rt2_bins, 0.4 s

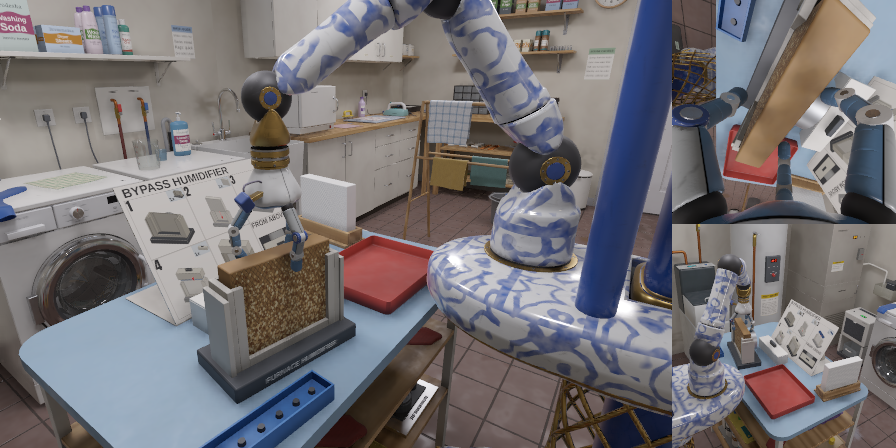R 395 328 1013, 0 0 -100, 98 -20 0, 91, tips 0 -54 147, 46 27 147, -46 27 146. Base. Camera -57 785 1294, 55 -76 -34, -81 -58 -1

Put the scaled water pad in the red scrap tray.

0 128 128 128 128 128 128 165 128 147 128 115 120 128 141 120 128 128 128 128
